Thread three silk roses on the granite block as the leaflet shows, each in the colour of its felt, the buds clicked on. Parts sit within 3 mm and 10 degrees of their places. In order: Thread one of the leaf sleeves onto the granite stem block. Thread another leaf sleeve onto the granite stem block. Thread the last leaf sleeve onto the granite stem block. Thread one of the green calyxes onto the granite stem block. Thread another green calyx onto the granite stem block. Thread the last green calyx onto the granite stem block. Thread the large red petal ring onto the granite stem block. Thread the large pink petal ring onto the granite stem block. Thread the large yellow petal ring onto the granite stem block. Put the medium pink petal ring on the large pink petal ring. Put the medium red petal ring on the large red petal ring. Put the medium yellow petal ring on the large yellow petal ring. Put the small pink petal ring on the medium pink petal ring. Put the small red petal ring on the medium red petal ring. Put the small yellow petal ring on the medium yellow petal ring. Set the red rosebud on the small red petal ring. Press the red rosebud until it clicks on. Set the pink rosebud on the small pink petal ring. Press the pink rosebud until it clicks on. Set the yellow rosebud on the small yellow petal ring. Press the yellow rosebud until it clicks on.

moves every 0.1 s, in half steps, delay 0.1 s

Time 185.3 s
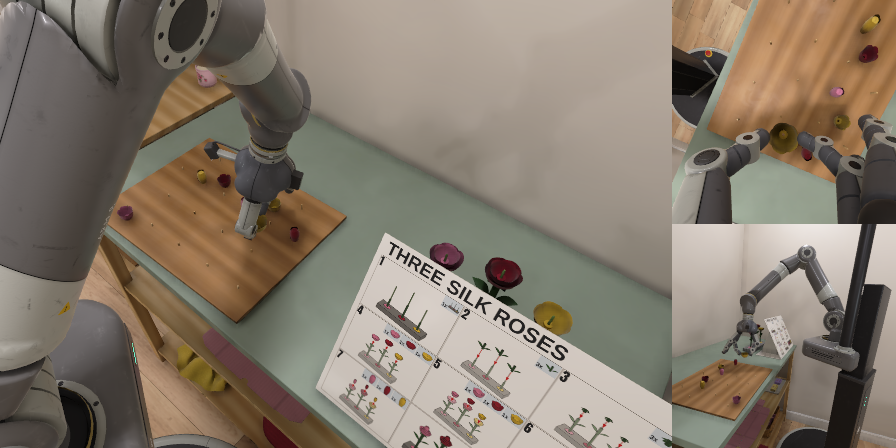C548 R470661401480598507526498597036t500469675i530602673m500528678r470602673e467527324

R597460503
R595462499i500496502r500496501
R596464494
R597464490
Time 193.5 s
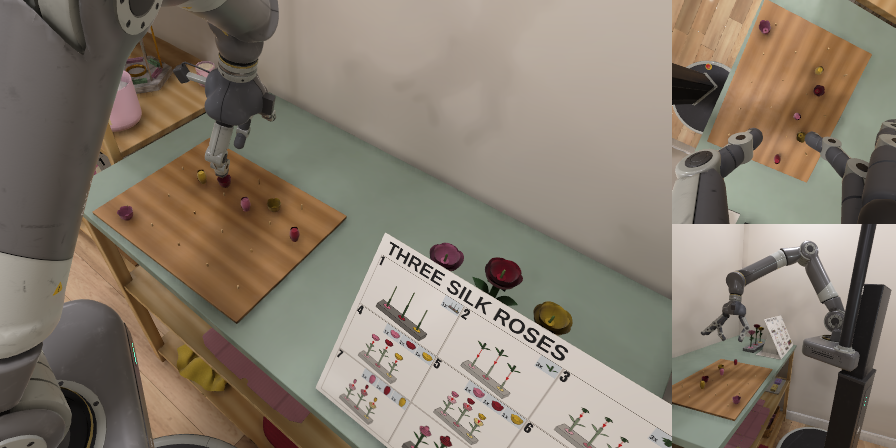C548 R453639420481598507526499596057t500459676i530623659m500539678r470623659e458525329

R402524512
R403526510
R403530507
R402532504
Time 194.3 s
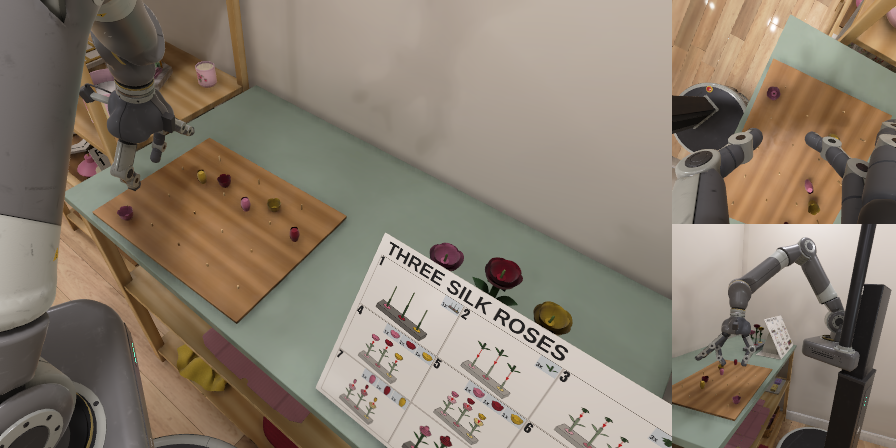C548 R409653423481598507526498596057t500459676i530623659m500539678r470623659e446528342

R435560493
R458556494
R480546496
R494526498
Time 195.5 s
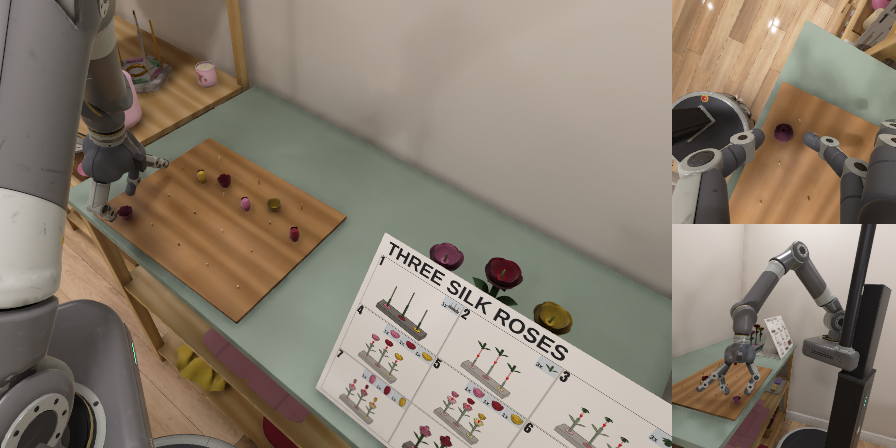C548 R394674422480598507526498597049t500462676i530622659m500535678r470622659e440536355

R498524499t500505500m500495500
R501516498m500495500
R501508498t500504500m500495500
Rt500504500m500495500
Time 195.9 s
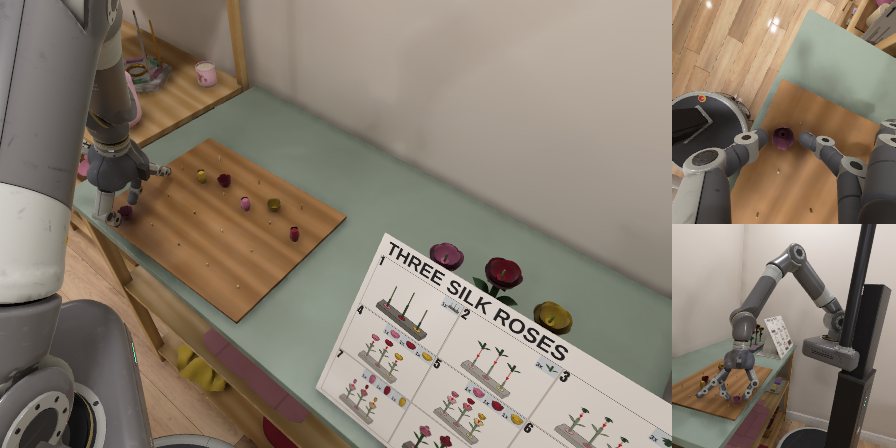C548 R394679422480598507526498597039t500467676i530622659m500530678r470622659e439539358

Rt500504500m500495500
Rt500504500m500495500
R500500500t500504500m500495500
Rt500504500m500495500
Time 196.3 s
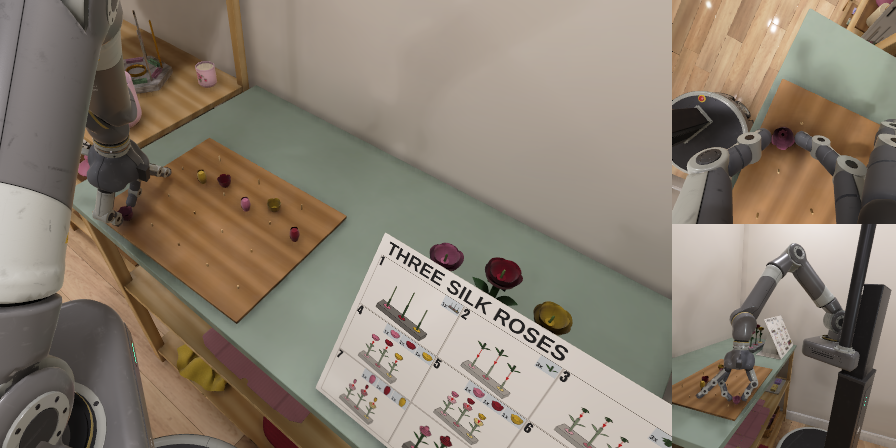C548 R394679422480598507526498597029t500471676i530622659m500524678r470622659e439539358

Rt500500501m500499500
Rt500503499i500501499m500494498r500501499
Rt500506498i500497502m500490496r500497502
Rt500508497i500493506m500487495r500493506
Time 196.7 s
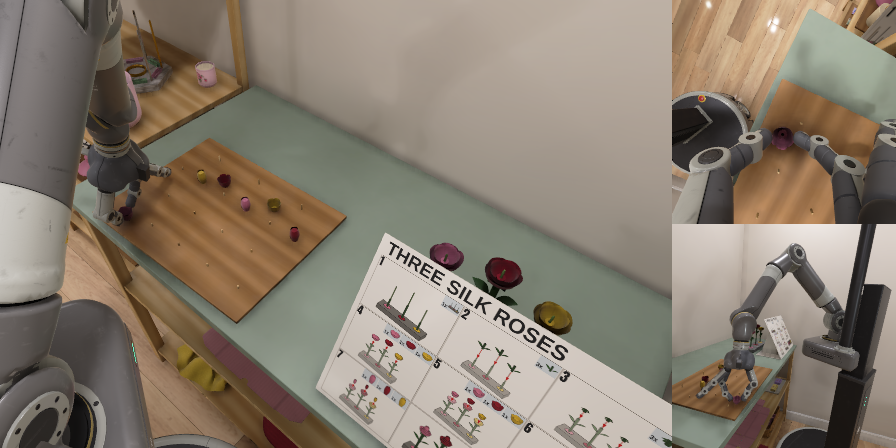C548 R394679422480598507526498597027t500472676i530621660m500522678r470622660e439539358

R500498500i500492506m500489496r500492506
R500486500t500509497i500494504m500488496r500494505
R504472501i500495503r500495504
R529460509t500508498i500493504r500494504
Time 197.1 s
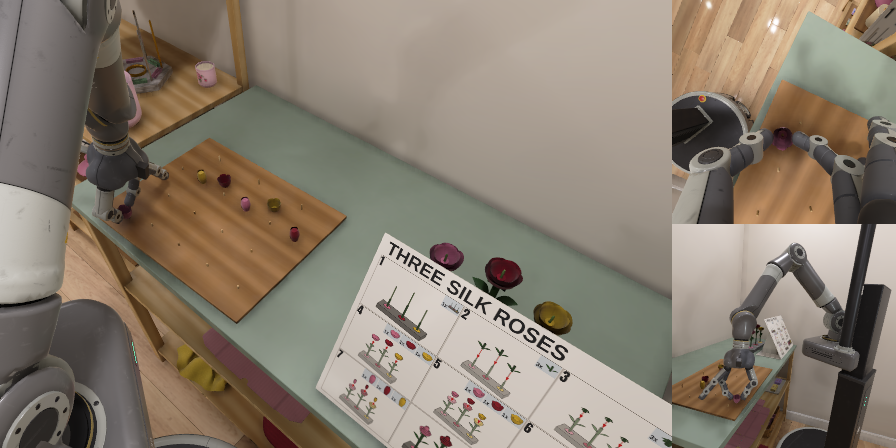C548 R394677422480598507526498597024t500474675i530611668m500521677r470612667e439538357

R557452516i500492505m500489497r500496502
R577456520i500492505e547490474
R590462520i500493504e550496477
R595468517e546498476
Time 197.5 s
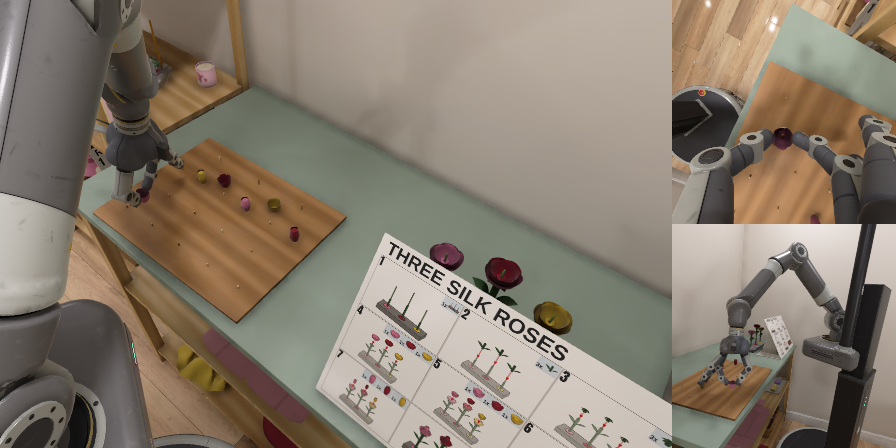C548 R407668426480598507526498596024t500474675i530603673m500521677r470602674e446535352

R595470514
R594472509i500498501
R597474506
R597476500
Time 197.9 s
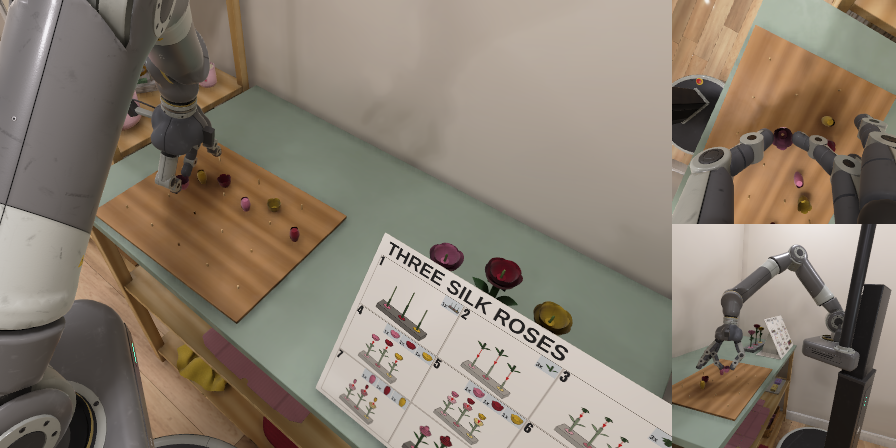C548 R429661429480598507526498597024t500474675i530599675m500521678r470602674e455534346

R596476497
R597476493
R599476491
R597478487
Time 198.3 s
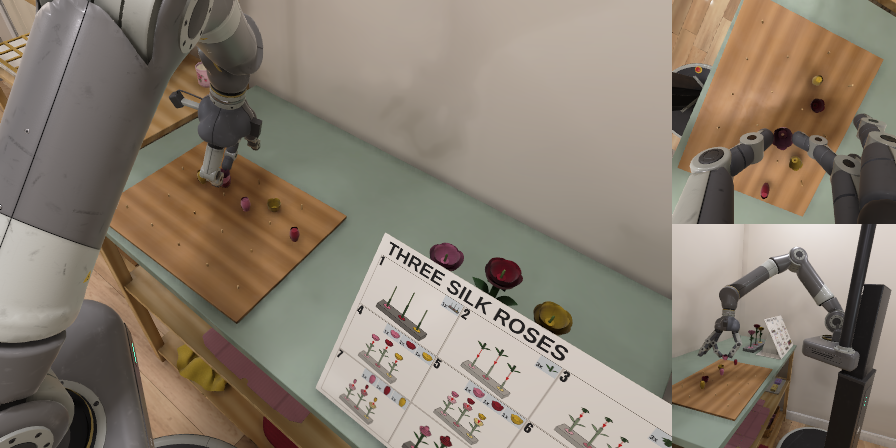C548 R450656428480598507526498597024t500474675i530599675m500521678r470602674e463534341

R597478484
R596478479
R596478476
R596478473
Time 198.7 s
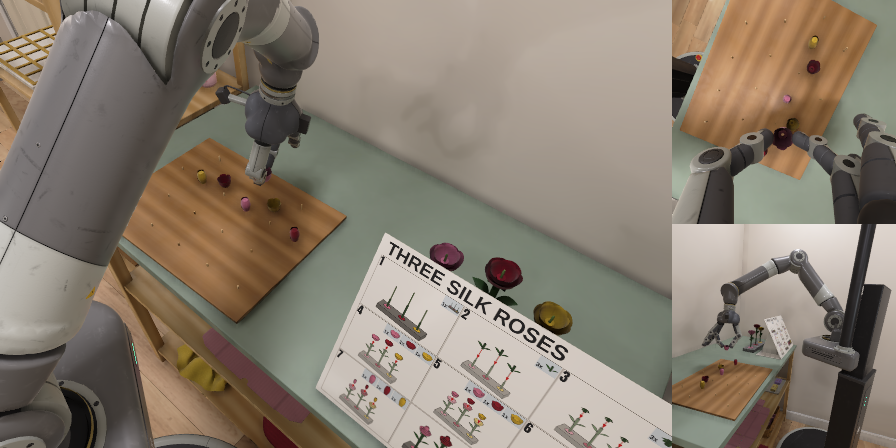C548 R472651424480598507526498597024t500474675i530599675m500521678r470602674e470534335

R591480469
R589480465
R592480462
R590482458
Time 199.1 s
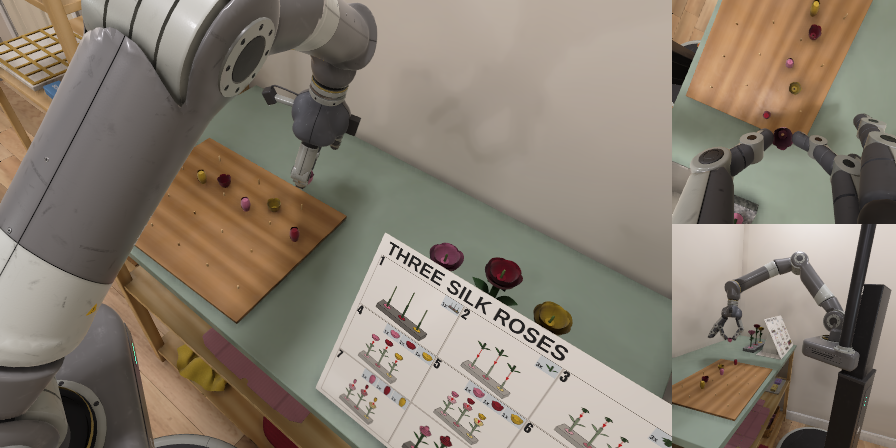C548 R493646417480598507526498597024t500474675i530599675m500521678r470602674e475535329

R588482454
R585482451
R584484450e527508471
R582484446
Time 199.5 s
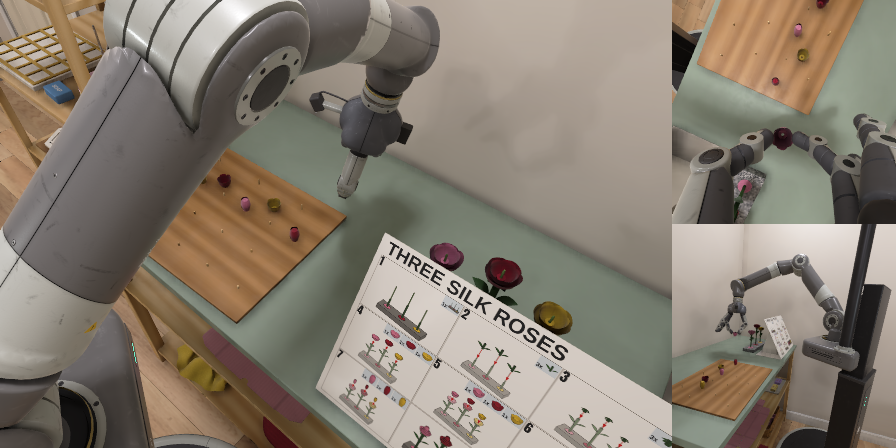C548 R512642407480598507526498597024t500474675i530599675m500521678r470602674e480536324

R580486442
R577486439
R577488436
R573490431
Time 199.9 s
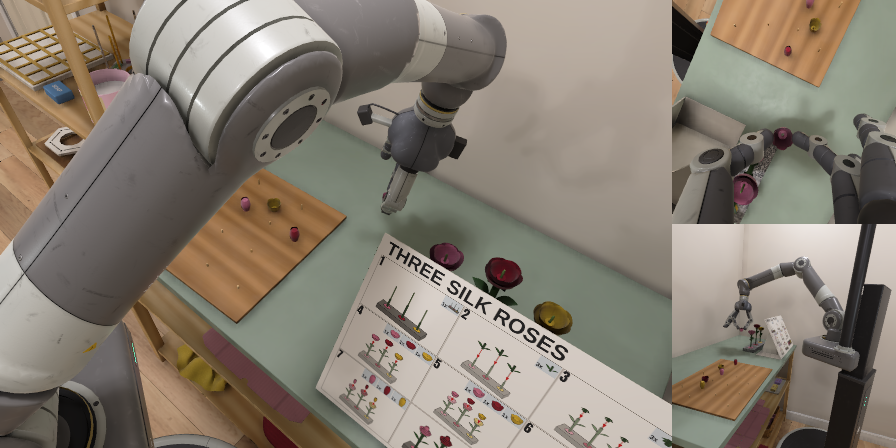C548 R530639394480598507526498597024t500474675i530599675m500521678r470602674e486537317

R570492428
R563494430
R557500435
R544508448
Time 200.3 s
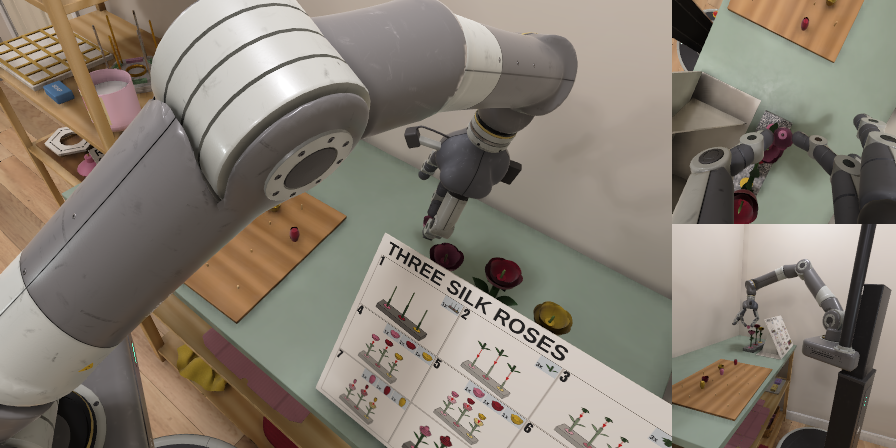C548 R545637379480598507526498597024t500474675i530599675m500521678r470602674e490539311

R526514462
R513510482
R502504494
R500500500
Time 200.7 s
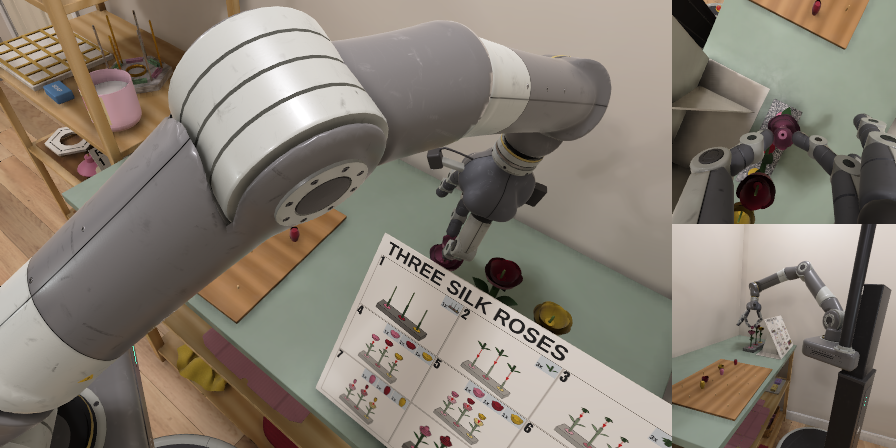C548 R551639372480598507526498596024t500474675i530599675m500521678r470602674e492540307

hold
R499500502
R499506502
R499512502
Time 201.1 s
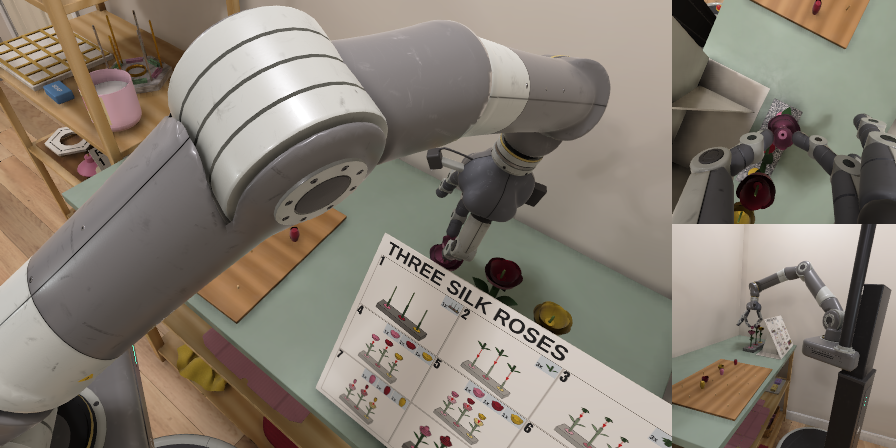C548 R551639372480598507526498597024t500474675i530599675m500521678r470602674e492540307

R499518502
R499518502
R500510500
hold
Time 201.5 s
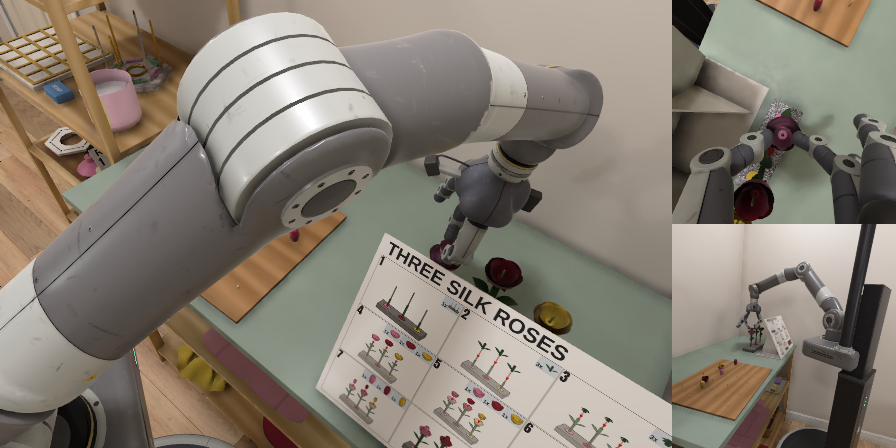C548 R551643372480598507526499597024t500474675i530599675m500521678r470602674e493541308

R500500500
hold
R500502500
R500506500
R500510500
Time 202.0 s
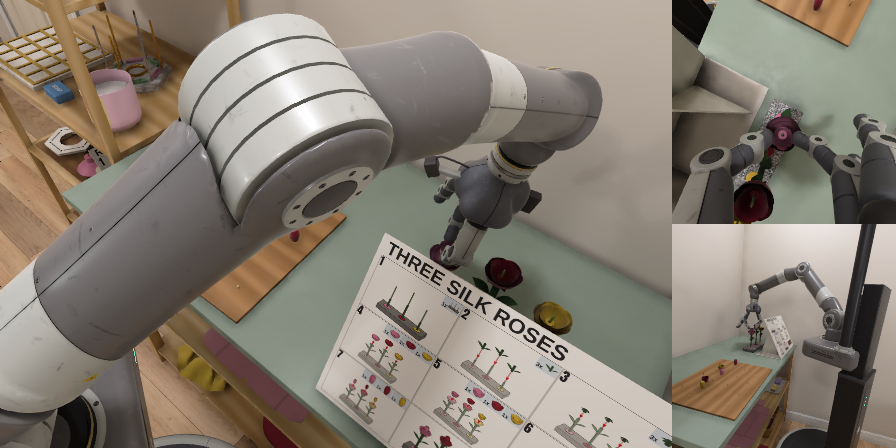C548 R551643372480598507526498597024t500474675i530599675m500521678r470602674e493542308

R500508500
hold
hold
Rt500506498i500499500m500492497r500505497
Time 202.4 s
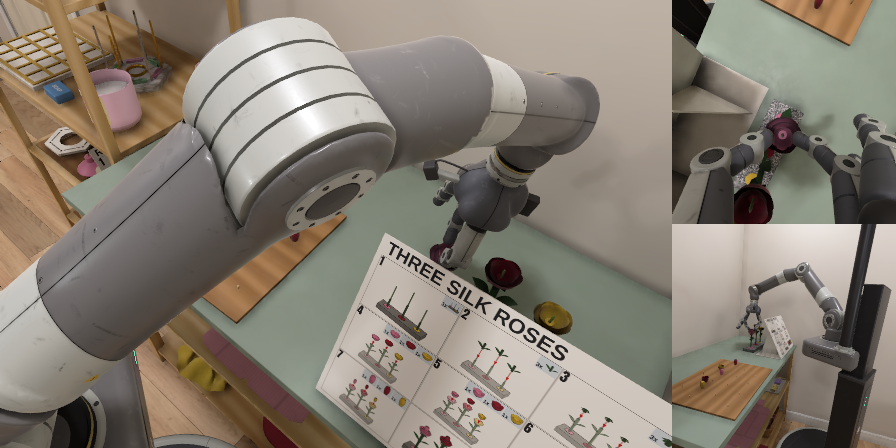C548 R551645372480598507526499597024t500474675i530599675m500521678r470602674e494542308

R500498500t500502499m500497499r500502499
R500496500t500499500i500501500m500501500r500501500
R500494500t500498500i500501500m500502500r500499500
R500484500t500497500m500503500
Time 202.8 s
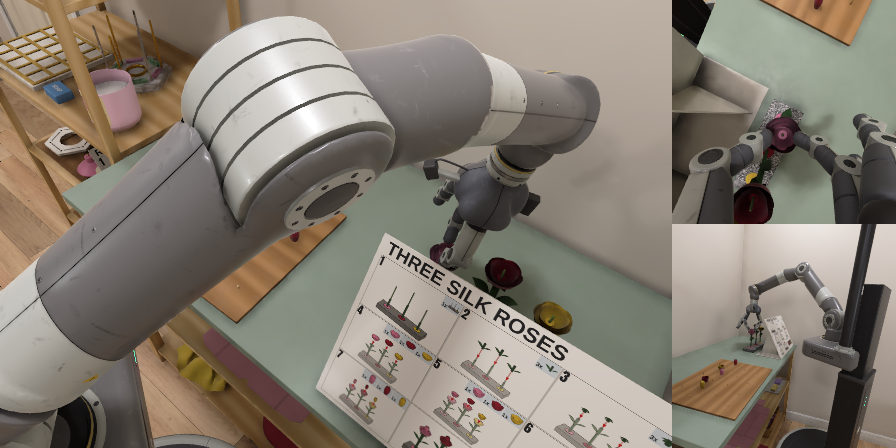C548 R551644372480598507526498596026t500473675i530599675m500523678r470602674e493542308

R496472505t500496500m500504500
R481466529t500487500i500512492m500513500r500512493
R463470557i500519488m500514500r500516489
R447486576i500520487
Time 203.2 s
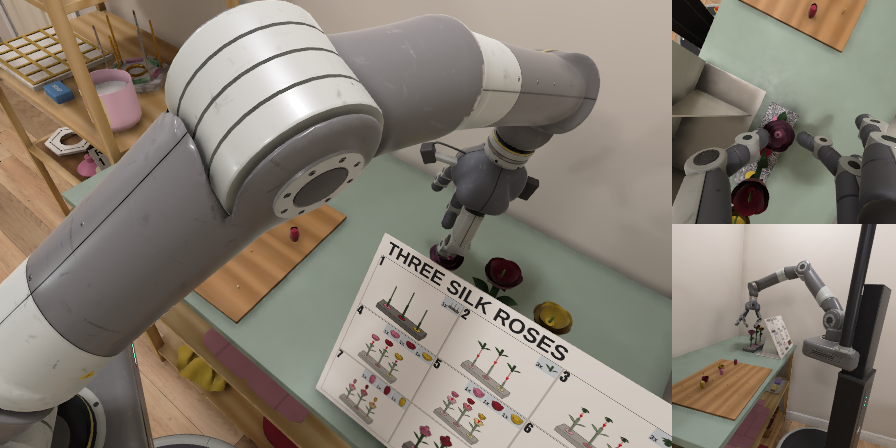C548 R548638376481598507526498596042t500466676i530604672m500531678r470608670e492540309

R438500581i500514489r500506496
R432508579i500507494r500512490e488500529
R432512576i500505496
R430514574
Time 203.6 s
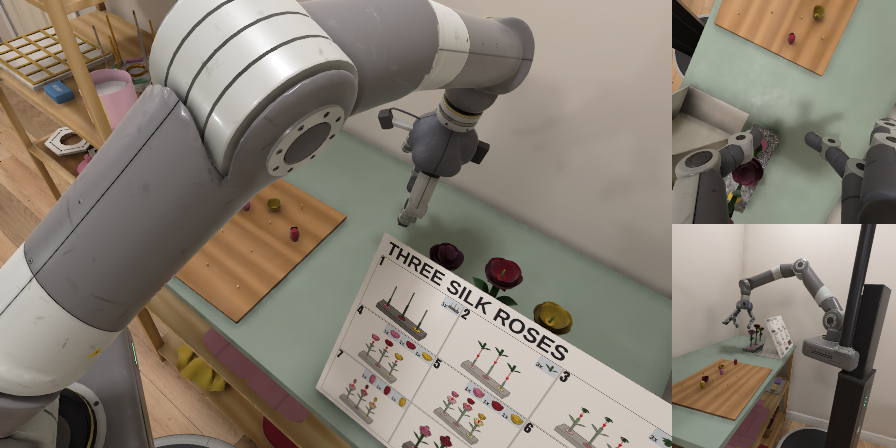C548 R534638394481598507526499597056t500459676i530619662m500539678r470619662e488539316

R426516573i500505496
R424518569
R425518565r500501499
R423520564i500501499
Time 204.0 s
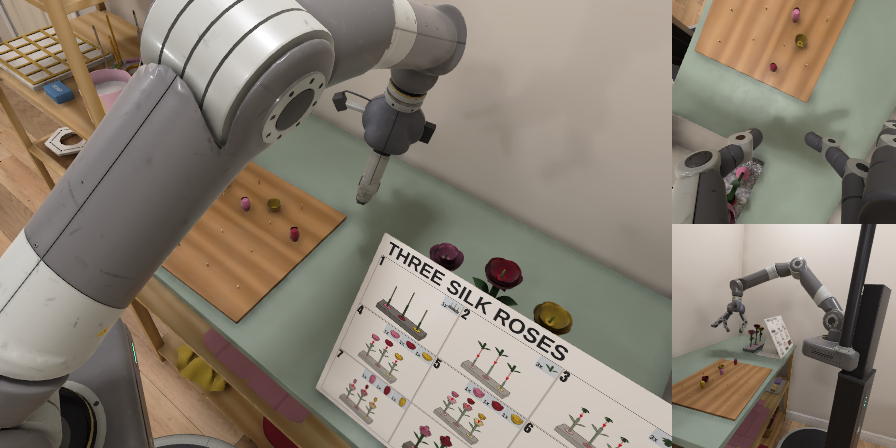C548 R517642410481598506526499596056t500459676i530623658m500539678r470624657e485540324

R419522563i500502498
R417522561
R417522559
R415522554i500503497
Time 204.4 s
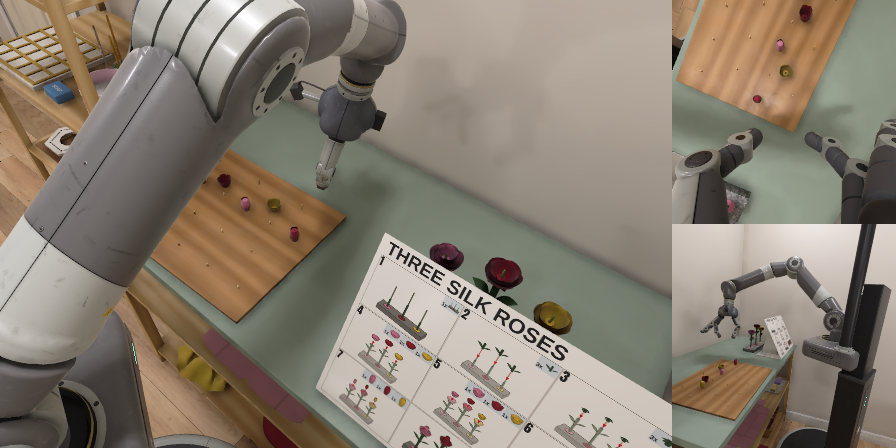C548 R499647424481598507526499596056t500459676i530623659m500539678r470625657e480541333

R412524552
R412526549
R412526549
R412526546
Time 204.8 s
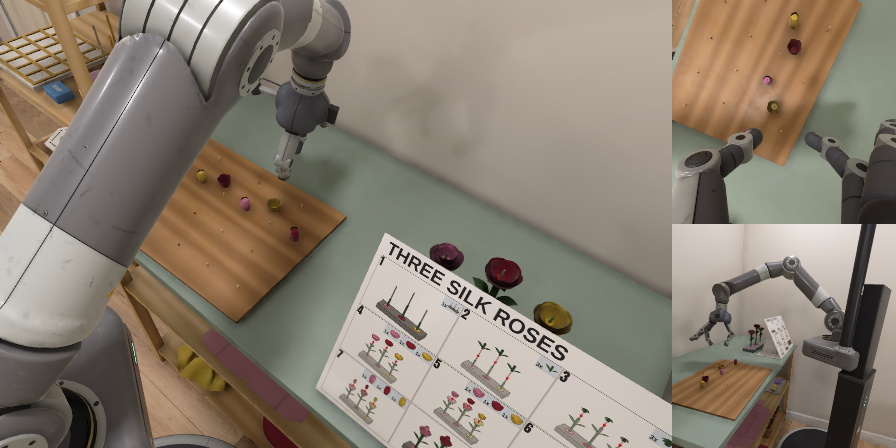C548 R479653435481598506526499597056t500459676i530622659m500539678r470625657e475543342

R410528542
R408530538
R409530534
R412534531e477518533
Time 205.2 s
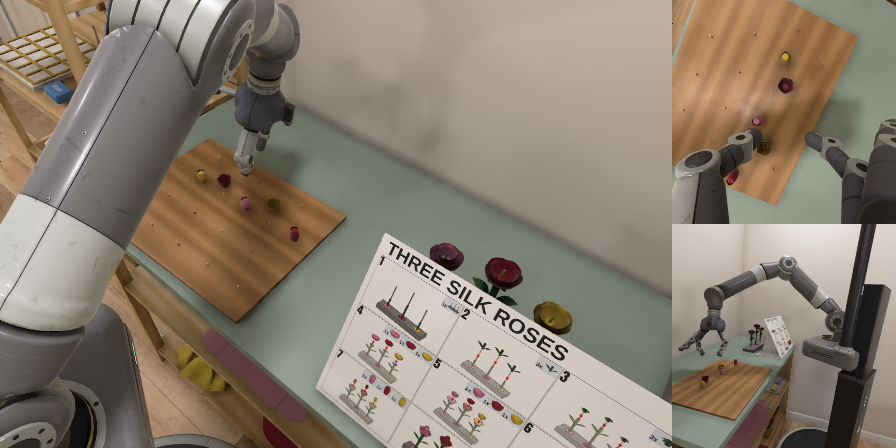C548 R459659444481598507526499597056t500459676i530622659m500539678r470625657e468546351

R420536527
R439534517
R461530509
R482518503
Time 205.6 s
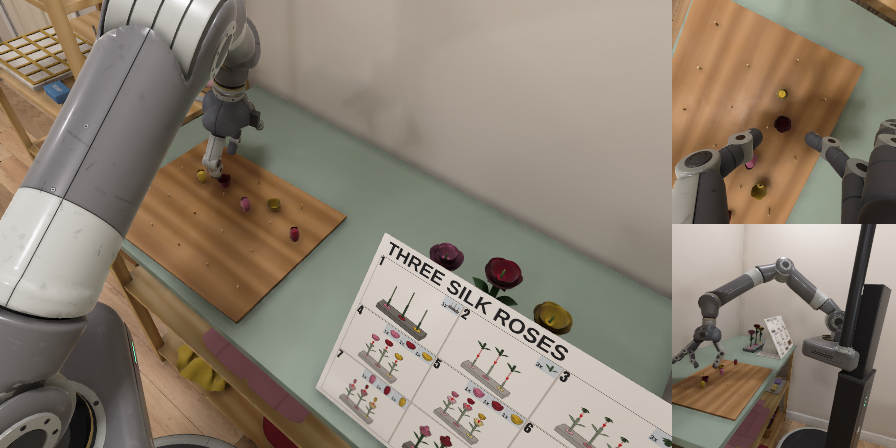C548 R443667449481598507526499597056t500459676i530622659m500539678r470625657e463550358

hold
hold
hold
R500520500t500504500i500502498m500496500
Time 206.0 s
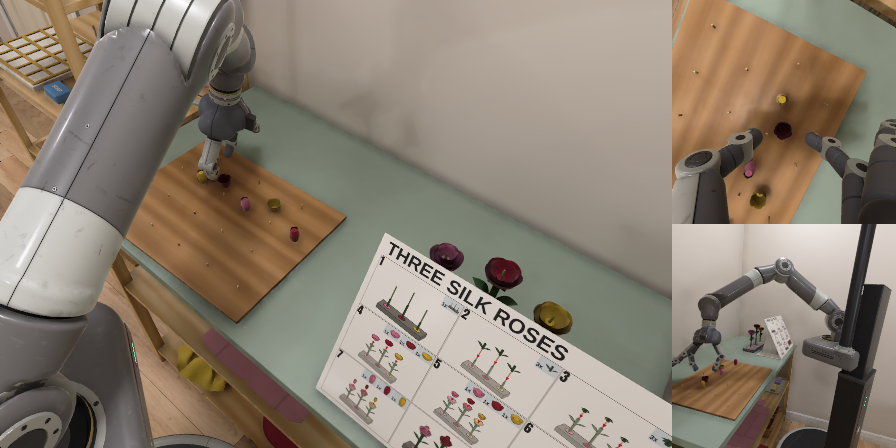C548 R442669449481598507526498596056t500459676i530622659m500539678r470625657e462551360

R501538498m500495500
R501542498t500505500
R500534500t500505500i500503497m500495500
R498524499m500495500
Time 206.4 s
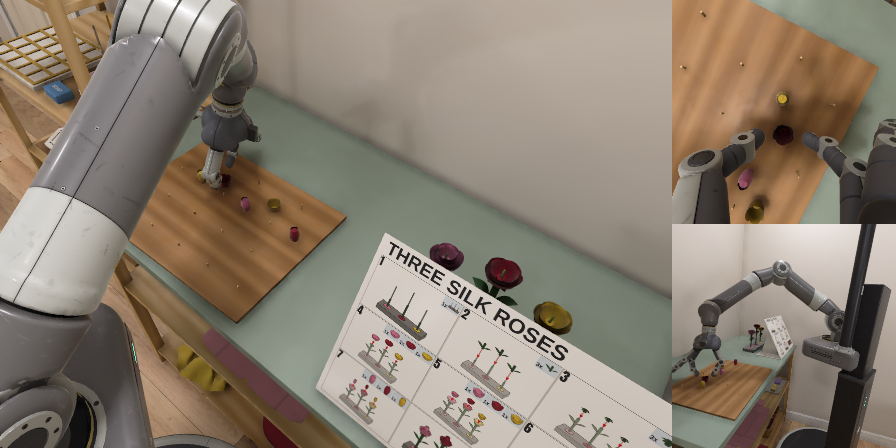C548 R442676449480598507526498597048t500463676i530621660m500534678r470625657e463554362

R500516500t500505500
Rt500504500m500496500
Rt500504500m500496500
Rt500504500m500496500
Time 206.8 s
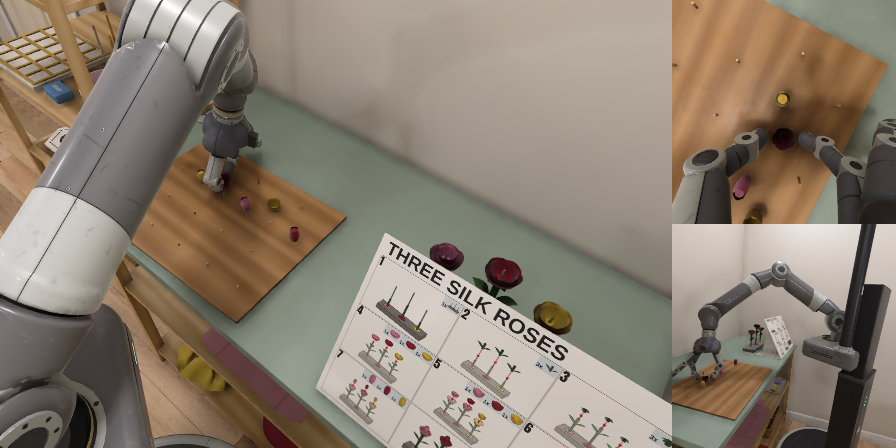C548 R442679449480598507526498597038t500468676i530621660m500529678r470625657e463556363

Rt500504500m500496500
Rt500504500m500496500
Rt500504500m500496500
Rt500504500m500496500
Rt500501500m500498500
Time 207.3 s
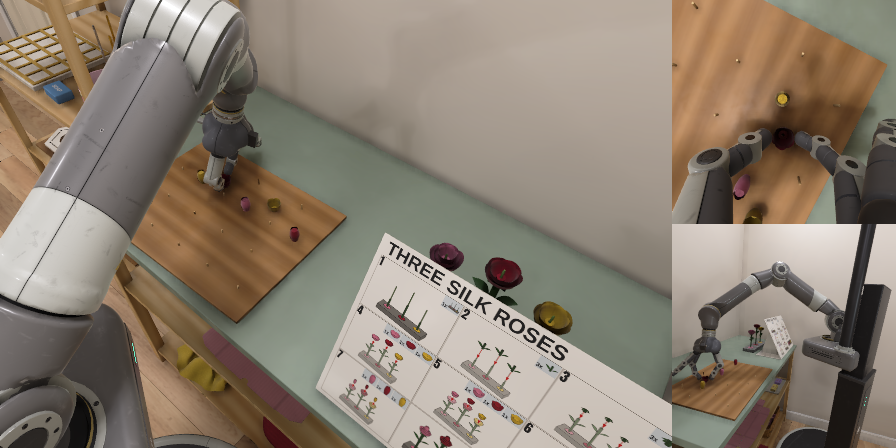C548 R442679449480598507526498597029t500472676i530621660m500525678r470625657e463556363

Rt500503499i500502498m500494498r500496503
Rt500506498i500497502m500489496r500493506
Rt500507498i500494505m500488496r500493506
R500488500t500508497i500493505m500488496r500492506
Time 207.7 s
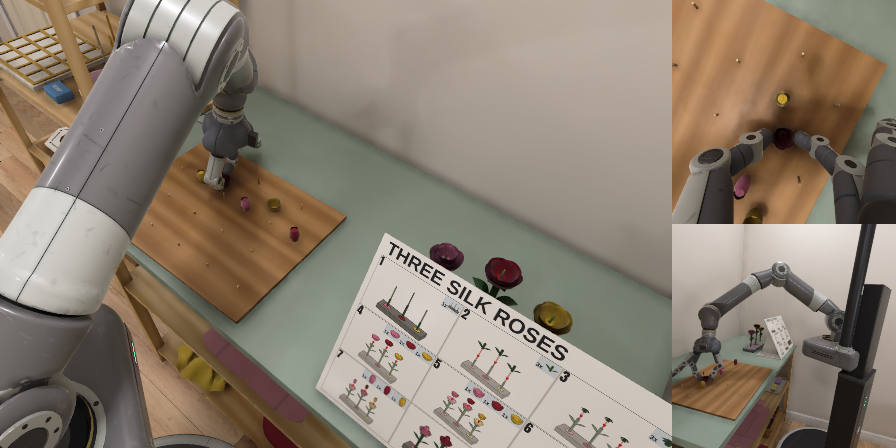C548 R442679449480598507526498597027t500473676i530619662m500523678r470621659e463556363

R504472498t500508498i500495504r500492506
R526456491i500496503r500492506
R551448483t500508498i500494504r500492505
R570448475i500497502m500488497r500492505
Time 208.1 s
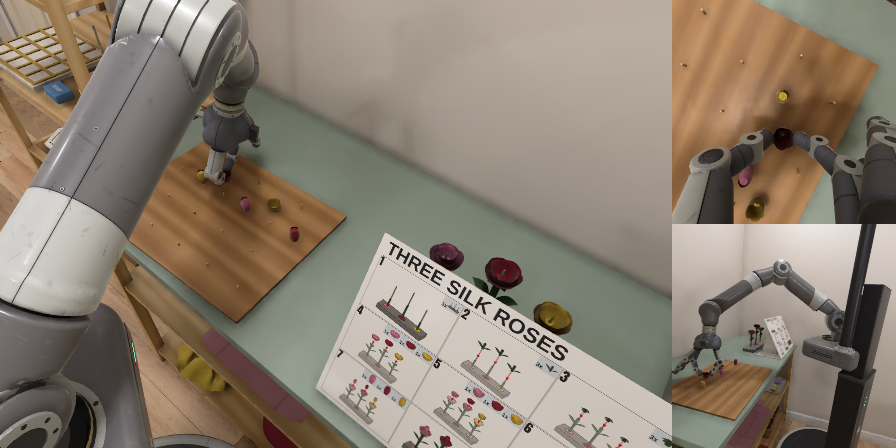C548 R444674449481598507526498597025t500474675i530611668m500522677r470612667e464553360

R581454469m500488496r500492505
R585462464i500498501r500492505
R585464464r500492504
R583466463
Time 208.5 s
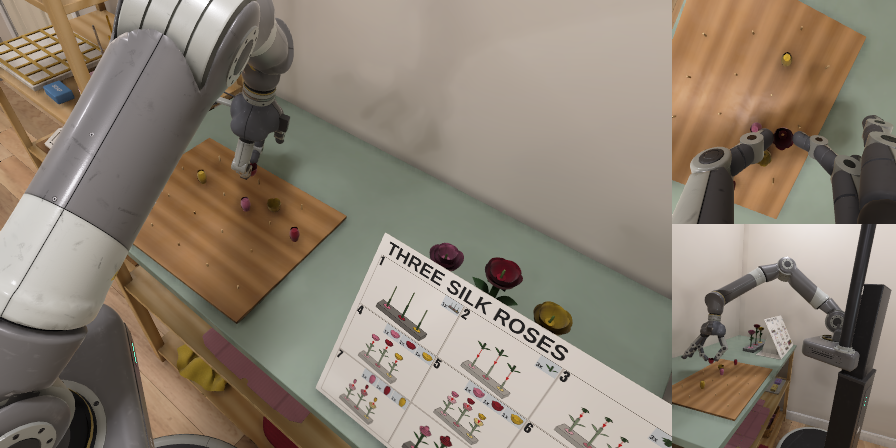C548 R461663442481598508526498597024t500474675i530607671m500522677r470603673e470547351

R583466460i500497501
R584468456i500497502r500497501
R583468454i500496502
R581470453i500496502
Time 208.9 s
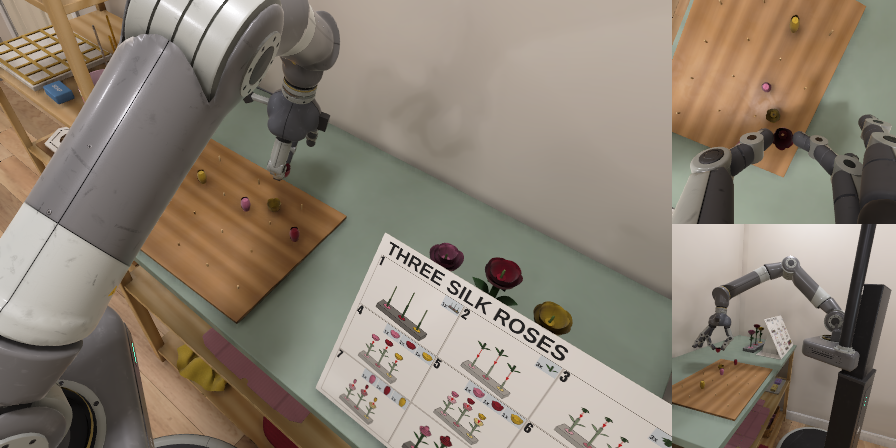C548 R480656433480598508526498596024t500474675i530603673m500522677r470597675e475543342

R581472453i500498501
R581472450i500498501
R580472447
R579472446
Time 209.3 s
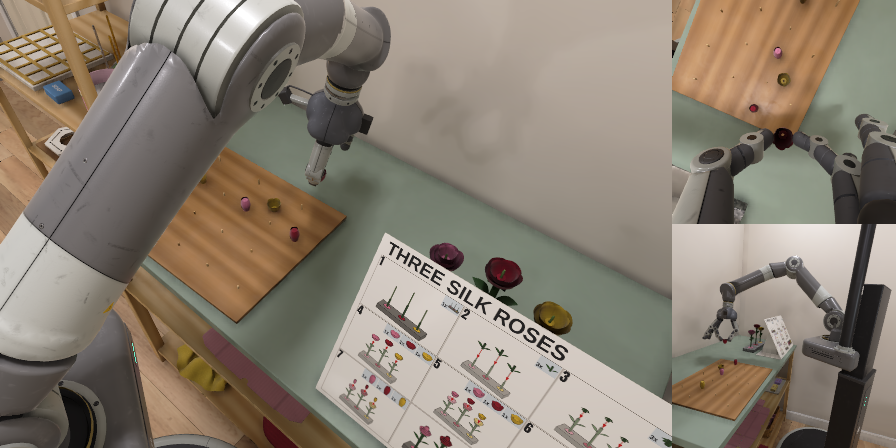C548 R498649423480598507526498597024t500474675i530600674m500522677r470595676e480541333

R577474445e522498464
R576474444
R577474442
R576474441
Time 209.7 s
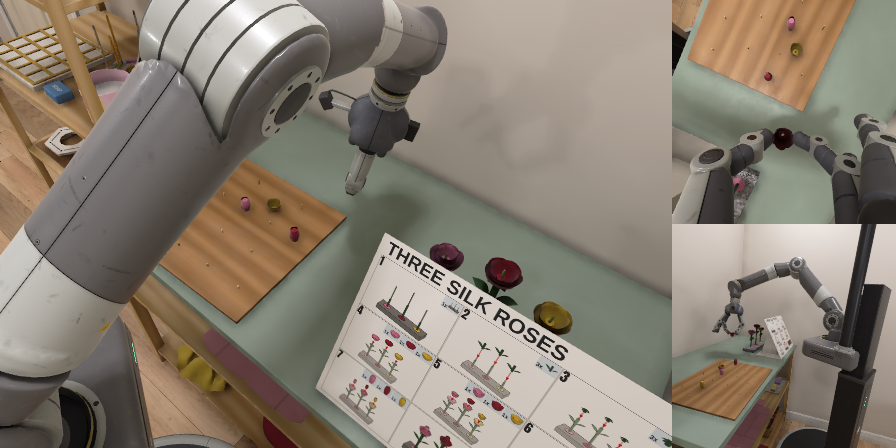C548 R516643411480598507526498597024t500474675i530599675m500522677r470595676e484540325

R573476438
R573476438
R571476437
R571478434
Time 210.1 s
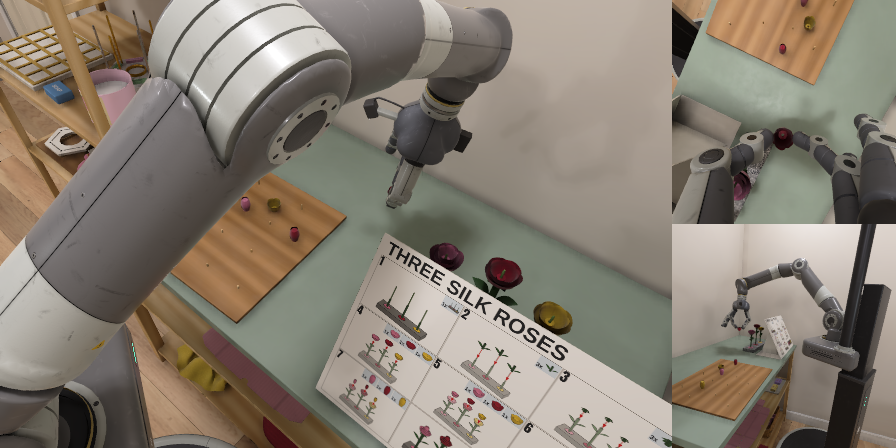C548 R532637397480598507526498597024t500474675i530599675m500522677r470595676e488540318

R569480433
R568480431
R566480430
R565482429
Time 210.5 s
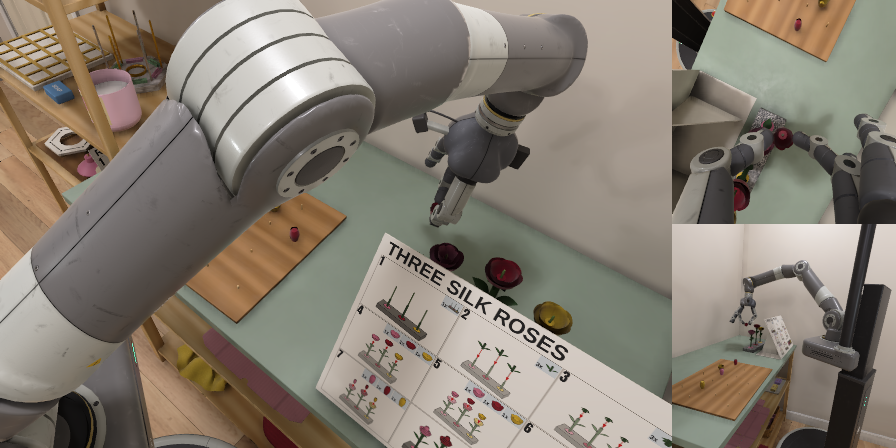C548 R548633382480598507526498597024t500474675i530599675m500522677r470595676e491541312

R563486428
R559490427
R552494431
R539504447
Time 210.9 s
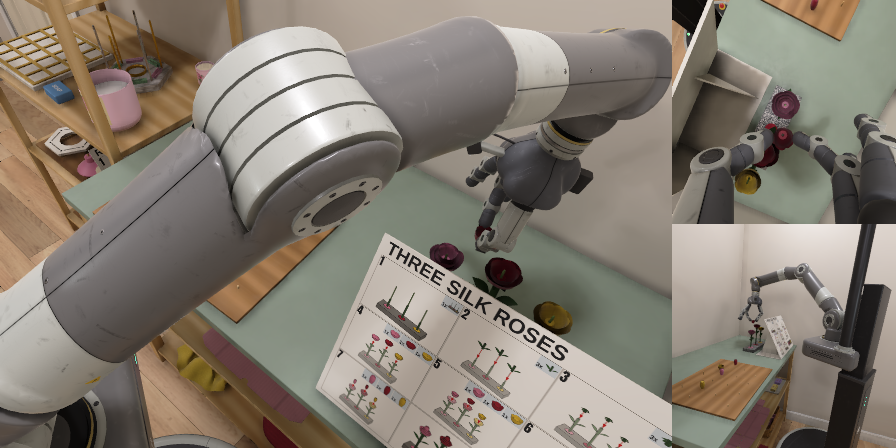C548 R562629366480598507526498596024t500474675i530599675m500522677r470595676e495544307

R525512464
R513508482
hold
hold
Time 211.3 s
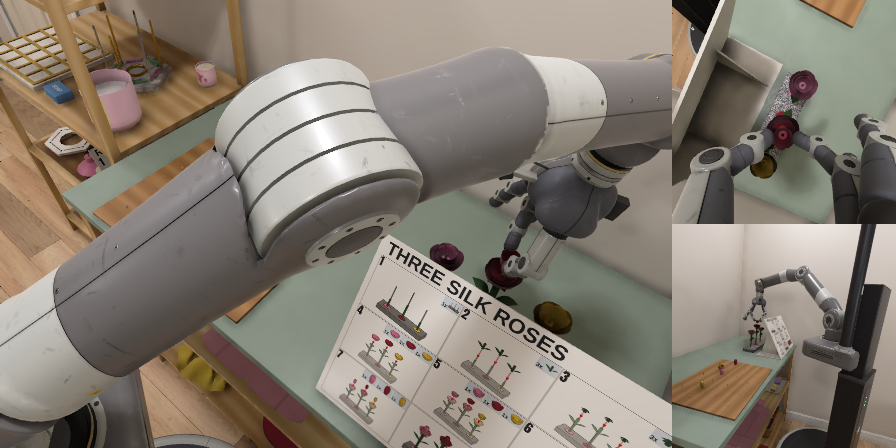C548 R569630357480598507526498596024t500474675i530599675m500522677r470595676e498546304

hold
R499508502
R499514502
R499518502
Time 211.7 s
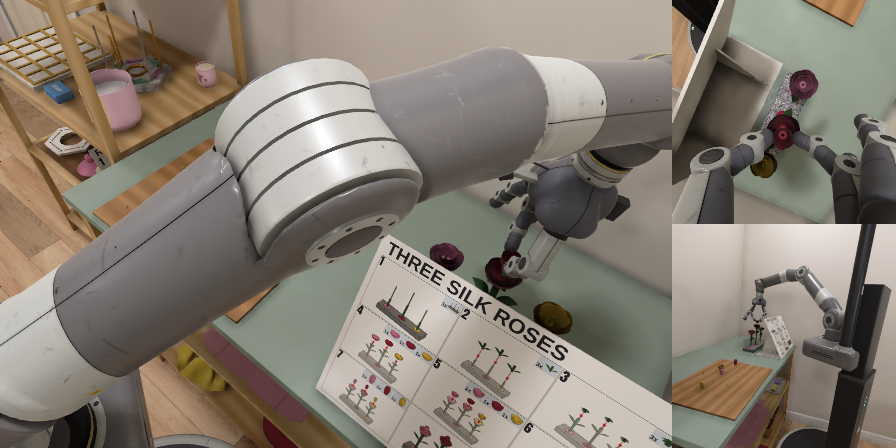C548 R569631358480598507526499596024t500474675i530599675m500522677r470595676e498546304

R500516500
R500510500e505504491
Re502502491
hold
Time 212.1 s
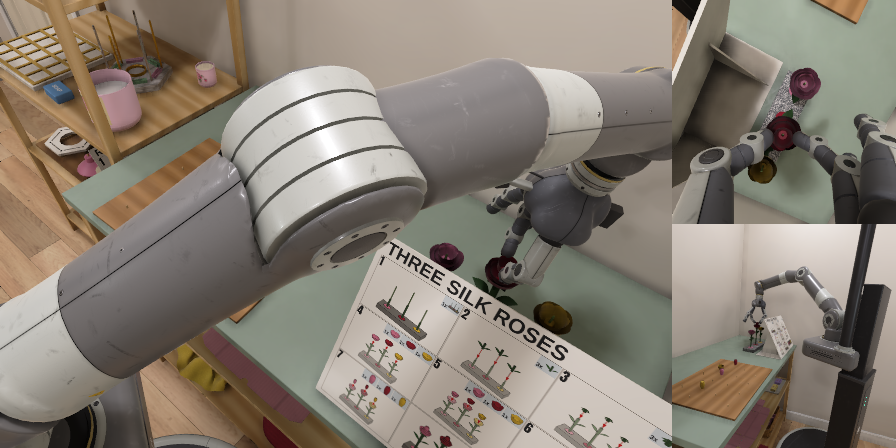C548 R569634358480598507526499597024t500474675i530599675m500522677r470595676e499547304

hold
R500506500
R500512500
R500510500
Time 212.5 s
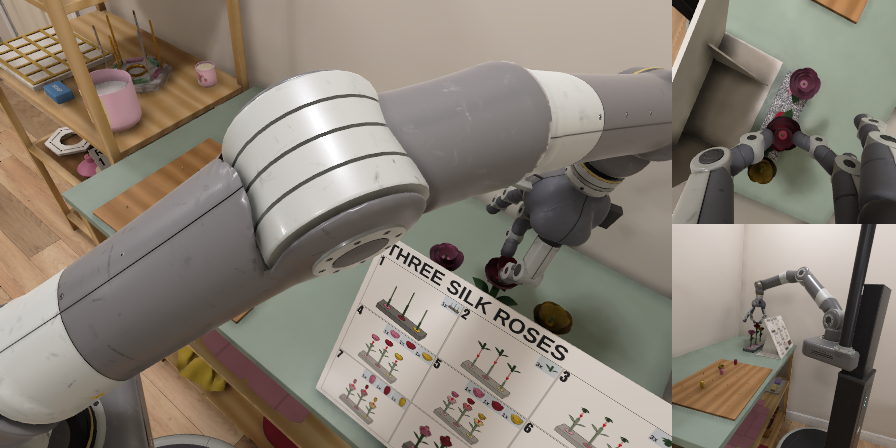C548 R569635358480598507526499596024t500474675i530599675m500522677r470595676e499547303

hold
hold
Rt500506498i500499500m500492498
R500498500t500502499m500497499
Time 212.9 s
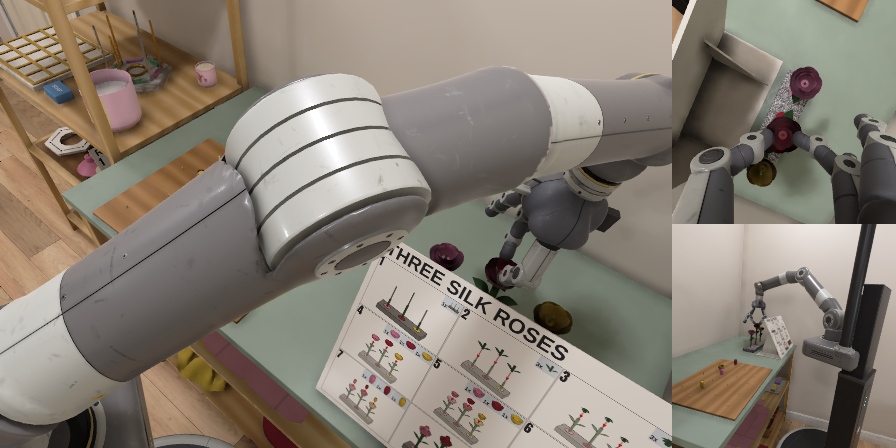C548 R569636358480598507526499596024t500474675i530599675m500522677r470595676e499548303

R500496500t500499500i500501500m500501500
R500494500t500498500i500501500m500502500
R500484500t500497500m500503500
R497472503t500496500m500503500
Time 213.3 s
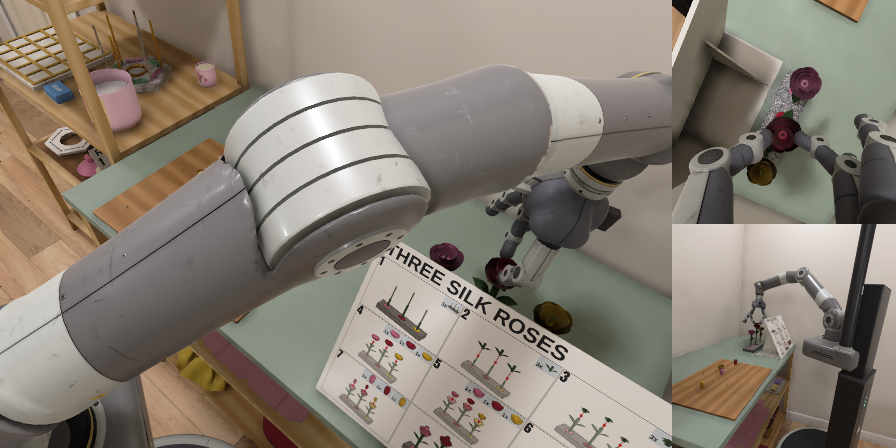C548 R569635358480598507526499596028t500472676i530600675m500524678r470595676e499547303

R483468527t500488500i500512493m500513500r500514493
R468474554t500488500i500518488m500513500r500520489
R455490572i500518488m500511500r500522486
R447506579i500514489r500515489
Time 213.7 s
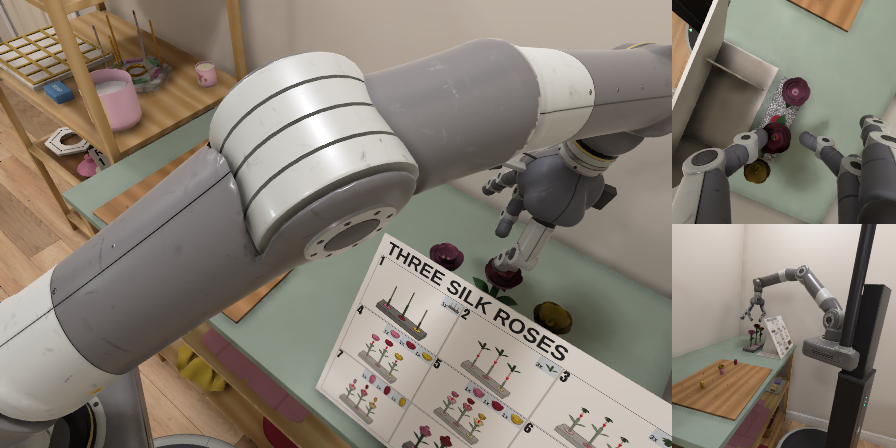C548 R565629364481598507526498596047t500464676i530609670m500534678r470606671e497545306

R443514577i500509492r500511491
R440518575
R438522571i500505496r500504497
R435524568i500505496r500502498
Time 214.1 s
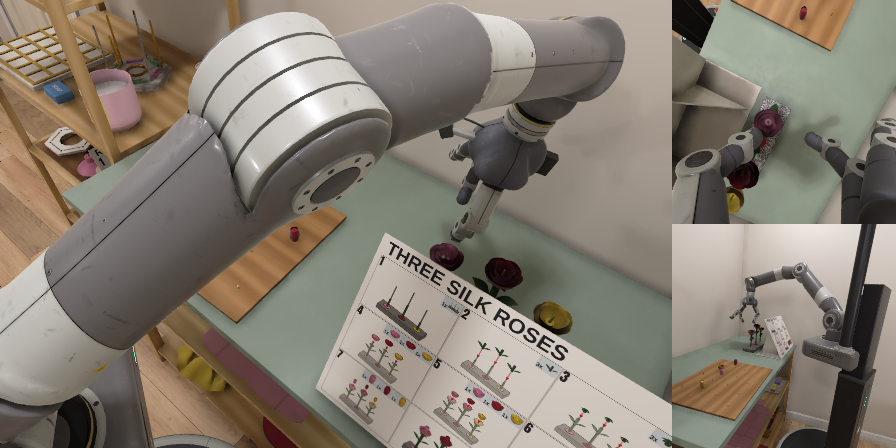C548 R552632381481598506526499596056t500459676i530619662m500539678r470622659e493543313

R434524567r500501499
R432524566i500504496
R429526563i500502498
R428528558
